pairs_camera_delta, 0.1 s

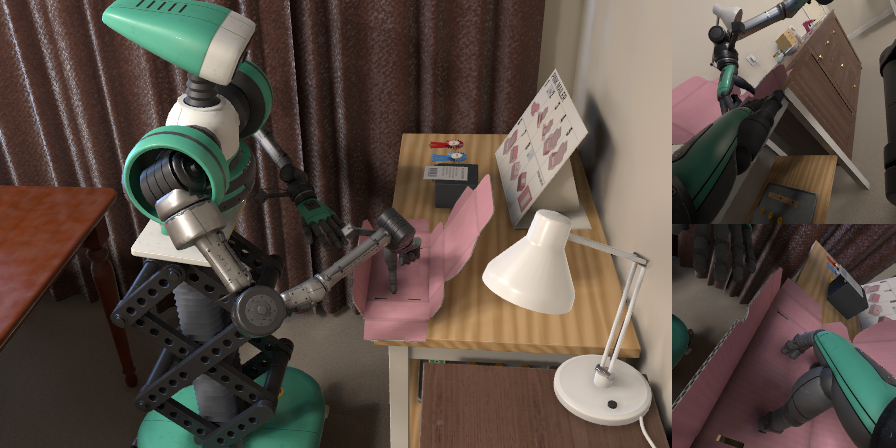R 138 114 1683, 7 84 54, 16 -54 83, 90, tips 15 -8 124, 23 96 126, 6 97 124, -10 41 64, -22 40 58. L -37 71 1841, 25 96 14, -36 -4 93, 28, tips 55 -104 74, 26 -141 100, 4 -154 102, -19 -145 97, -40 -125 83. Base. Camera 1798, -5 -85 -52

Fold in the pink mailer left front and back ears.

R: position x=+0 y=+17 z=+7 rotation rx=-0.1 ry=-0.6 rz=+0.6 grip=-4 thumb thumb_x=+0 thumb_y=+4 thumb_z=+1 index index_x=+0 index_y=+1 index_z=+0 middle middle_x=+0 middle_y=+0 middle_z=+1 ring ring_x=+0 ring_y=+0 ring_z=+0 little little_x=+0 little_y=+0 little_z=+0 | L: position x=+0 y=-32 z=+23 rotation rx=+6.5 ry=+4.4 rz=+4.7 thumb thumb_x=+0 thumb_y=+0 thumb_z=+0 index index_x=+0 index_y=-3 index_z=-4 middle middle_x=+1 middle_y=+0 middle_z=+0 ring ring_x=+1 ring_y=+0 ring_z=+0 little little_x=-1 little_y=+0 little_z=+0 | base forward=+0 left=+0 turn_left=+0.0
